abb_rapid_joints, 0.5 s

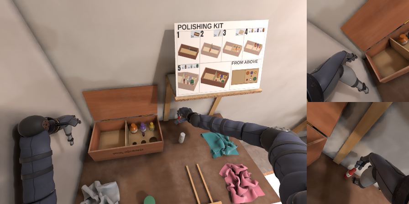R joints 50 45 -84 75 5 -30 82, 644 -291 120, 26 0 -97, 97 1 26, 29, tips 15 25 124, 23 69 125, 6 69 125, -10 40 66, -21 39 59. L joints 15 13 8 113 15 -93 -2, 528 306 278, 0 0 -100, -100 0 0, 96, tips 15 12 123, 21 -106 124, 4 -106 125, -13 -107 122, -28 -104 102. Torso joints 894. Base. Head -10 44. Camera 131 -14 809, 71 -12 -70, -17 -99 0
T_ROB_R: MoveAbsJ [50.3,44.9,-84.5,75.2,4.7,-30.4,81.6], vmax, fine, tool0;
T_ROB_R: g_MoveTo 29.1;
T_ROB_R: Set_thumb [15.3,24.6,124.0];
T_ROB_R: Set_index [23.2,68.5,125.4];
T_ROB_R: Set_middle [5.8,68.7,124.7];
T_ROB_R: Set_ring [-9.8,40.0,66.0];
T_ROB_R: Set_little [-21.4,38.7,59.5];
T_ROB_L: MoveAbsJ [15.3,13.1,8.4,113.2,15.2,-92.8,-2.4], vmax, fine, tool0;
T_ROB_L: g_MoveTo 96.0;
T_ROB_L: Set_thumb [15.0,12.0,123.1];
T_ROB_L: Set_index [21.1,-105.7,124.2];
T_ROB_L: Set_middle [4.0,-106.2,125.3];
T_ROB_L: Set_ring [-12.6,-106.9,121.5];
T_ROB_L: Set_little [-28.1,-104.4,102.2];
Set_torso [893.5];
Set_base [0.0,0.0,0.0];
Set_head [-9.5,44.1];

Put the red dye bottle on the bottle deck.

T_ROB_R: MoveAbsJ [51.8,37.6,-85.9,59.5,6.0,-22.2,80.7], vmax, fine, tool0;
T_ROB_R: g_MoveTo 29.0;
T_ROB_R: Set_thumb [15.4,24.4,124.0];
T_ROB_R: Set_index [23.2,68.7,125.4];
T_ROB_R: Set_middle [5.7,68.9,124.7];
T_ROB_R: Set_ring [-9.9,40.2,65.8];
T_ROB_R: Set_little [-21.0,38.8,59.1];
T_ROB_L: MoveAbsJ [15.4,13.1,8.5,113.3,15.3,-92.9,-2.4], vmax, fine, tool0;
Set_base [0.1,0.0,0.0];
